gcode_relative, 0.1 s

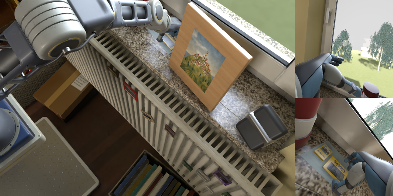R 859 -238 980, 2 4 -100, 98 -18 1, 39, tips 12 4 97, 12 75 99, 5 36 59, -8 34 53. L 648 58 1368, 74 -54 -39, -67 -66 -34, 81, tips 13 10 103, 18 -89 104, 3 -89 105, -11 -90 102. Camera 385 -621 1682, 30 32 -90, 73 -69 0

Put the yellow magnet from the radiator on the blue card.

T1 G91 G1 X-5.8 Y1.2 Z8.2 A-0.5 B-1.6 C0.0 S40.5
T1 M100 (ring) 0.0 0.2 1.0
